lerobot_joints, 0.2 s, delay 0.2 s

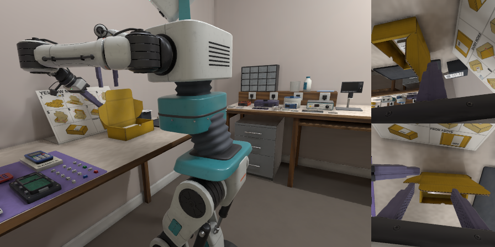R joints 105 -7 -78 34 -90 107 -136, 570 -5 279, 0 0 -100, -2 -100 0, 80. L joints 92 30 -94 62 -47 67 -68, 593 54 180, 0 -71 -71, 100 0 0, 0. Torso joints 343. Base. Camera -343 623 300, 55 -80 -23, -83 -56 -4
{"right_j1.pos": 104.6, "right_j2.pos": -7.3, "right_j3.pos": -78.4, "right_j4.pos": 33.5, "right_j5.pos": -90.0, "right_j6.pos": 107.2, "right_j7.pos": -136.4, "right_grip.pos": 62, "left_j1.pos": 91.5, "left_j2.pos": 29.9, "left_j3.pos": -93.8, "left_j4.pos": 62.1, "left_j5.pos": -46.6, "left_j6.pos": 66.5, "left_j7.pos": -67.7, "left_grip.pos": 0, "t1.pos": 342.8, "forward.pos": 0.0, "left.pos": 0.0, "turn_left.pos": 0.0}

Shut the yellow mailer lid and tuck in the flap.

{"right_j1.pos": 103.8, "right_j2.pos": 0.0, "right_j3.pos": -78.2, "right_j4.pos": 42.5, "right_j5.pos": -89.3, "right_j6.pos": 108.1, "right_j7.pos": -108.4, "right_grip.pos": 33, "left_j1.pos": 90.3, "left_j2.pos": 33.9, "left_j3.pos": -92.9, "left_j4.pos": 61.6, "left_j5.pos": -46.5, "left_j6.pos": 69.3, "left_j7.pos": -71.4, "left_grip.pos": 0, "t1.pos": 342.8, "forward.pos": 0.0, "left.pos": 0.0, "turn_left.pos": 0.0}
